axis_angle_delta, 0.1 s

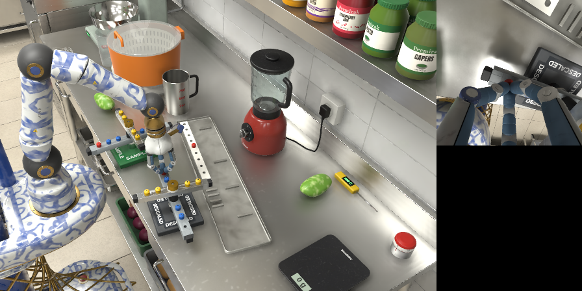R 399 -119 99, 5 -5 -100, -27 -96 3, 2, tips 0 -8 145, 8 5 145, -8 5 146. Base. Camera 27 -1113 1107, 38 65 -65, 87 -49 2

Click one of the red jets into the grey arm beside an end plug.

position: 0.0 0.0 -1.4; rotation: 0.48 0.88 0.06 0.3; gripper: 0.0; thumb: 0.0 0.4 -0.2; index: -0.5 -0.3 -0.3; middle: 0.8 -0.5 -0.5
base: 0.0 0.0 0.0
